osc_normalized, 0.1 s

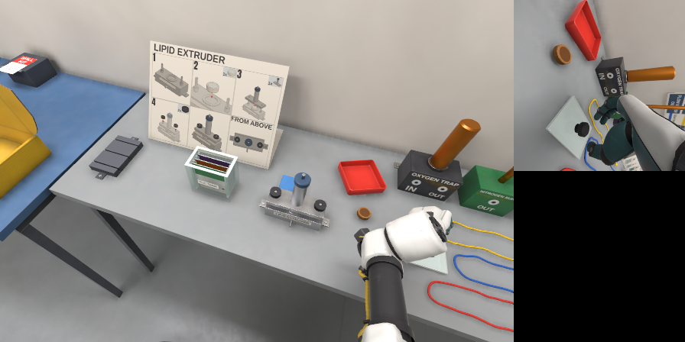R 307 -803 62, -27 -55 -79, 90 -44 0, 39, tips 15 20 124, 24 74 125, 7 74 125, -10 40 66, -21 39 60. Base. Camera 106 -359 637, 62 -10 -78, -13 -99 2

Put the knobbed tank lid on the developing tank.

[-0.003, 0.003, -0.038, 0.000, 0.000, 0.000, 0.19, 0.000, 0.000, 0.000, 0.000, 0.000, 0.000, 0.000, 0.000, 0.000, 0.000, 0.000, 0.000, 0.000, 0.000, 0.000, 0.000, 0.000, 0.000]
